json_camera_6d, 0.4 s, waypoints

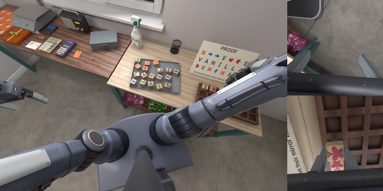R 553 -41 717, 0 41 91, -36 85 -38, 36. L -478 36 438, 0 41 91, -97 23 -10, 110. Base. Head -14 66. Camera 709, 0 -41 -91
{"right": {"position": [0.553, -0.041, 0.717], "rotation": [0.932, 0.331, -0.150, -0.364, 0.851, -0.379], "gripper": 0.036}, "left": {"position": [-0.478, 0.036, 0.438], "rotation": [0.248, 0.884, -0.396, -0.969, 0.227, -0.099], "gripper": 0.110}, "base": [0.000, 0.000, 0.000], "head": [-0.251, 1.150]}

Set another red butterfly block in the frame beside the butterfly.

{"right": {"position": [0.552, -0.036, 0.731], "rotation": [0.930, 0.337, -0.149, -0.368, 0.849, -0.379], "gripper": 0.030}, "left": {"position": [-0.478, 0.036, 0.438], "rotation": [0.248, 0.884, -0.396, -0.969, 0.227, -0.099], "gripper": 0.110}, "base": [0.000, 0.000, 0.000], "head": [-0.250, 1.150]}
